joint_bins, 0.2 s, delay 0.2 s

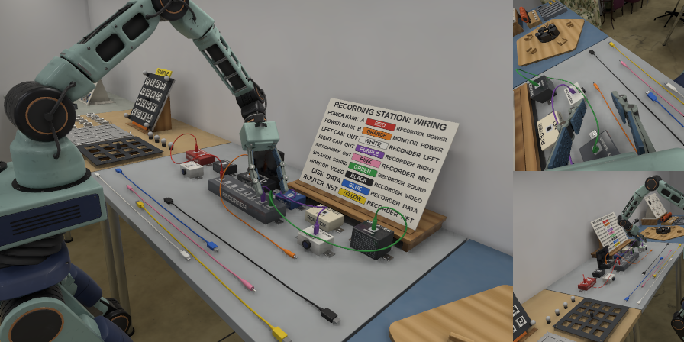R joints -2 47 -3 92 -43 66 -44, 501 -182 139, -25 -65 -72, -94 34 1, 60. Torso joints 369. Base. Camera -103 -822 533, 61 70 -37, 76 -64 3

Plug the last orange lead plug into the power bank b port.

119 136 111 151 87 103 156 110 128 128 128 128
